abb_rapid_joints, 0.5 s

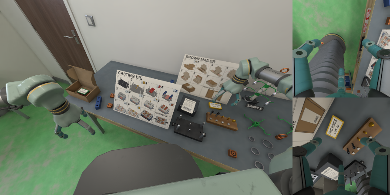R joints 84 68 -95 69 -117 96 -5, 478 -570 136, -1 1 -100, -92 39 1, 109, tips 0 -63 147, 54 31 147, -54 31 147. L joints 98 59 -102 133 -121 101 42, 362 257 199, 0 0 -100, 100 0 0, 116, tips 0 66 147, 57 -33 147, -57 -33 146. Torso joints 417. Base. Head -8 48. Camera 103 -13 651, 66 -9 -74, -14 -99 0
T_ROB_R: MoveAbsJ [84.3,68.4,-94.9,69.4,-116.9,95.7,-5.3], vmax, fine, tool0;
T_ROB_R: g_MoveTo 109.0;
T_ROB_R: Set_thumb [0.0,-62.8,146.9];
T_ROB_R: Set_index [54.1,31.0,146.6];
T_ROB_R: Set_middle [-54.1,31.0,146.8];
T_ROB_L: MoveAbsJ [98.3,59.1,-101.7,133.3,-121.3,100.6,42.4], vmax, fine, tool0;
T_ROB_L: g_MoveTo 116.4;
T_ROB_L: Set_thumb [0.0,66.4,146.5];
T_ROB_L: Set_index [57.3,-33.0,146.5];
T_ROB_L: Set_middle [-57.3,-33.0,146.5];
Set_torso [417.5];
Set_base [0.0,0.0,0.0];
Set_head [-8.0,47.9];

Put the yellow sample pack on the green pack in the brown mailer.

T_ROB_R: MoveAbsJ [81.4,60.8,-94.7,49.8,-113.1,92.9,-17.9], vmax, fine, tool0;
T_ROB_R: g_MoveTo 109.6;
T_ROB_R: Set_thumb [0.0,-63.1,146.9];
T_ROB_R: Set_index [54.5,31.1,146.5];
T_ROB_R: Set_middle [-54.5,31.2,146.8];
T_ROB_L: MoveAbsJ [98.4,59.2,-101.7,133.5,-121.3,100.7,42.5], vmax, fine, tool0;
T_ROB_L: g_MoveTo 116.3;
T_ROB_L: Set_thumb [0.0,65.8,146.2];
T_ROB_L: Set_index [57.2,-32.9,146.3];
T_ROB_L: Set_middle [-57.3,-33.1,146.2];
Set_base [0.0,-0.1,0.0];
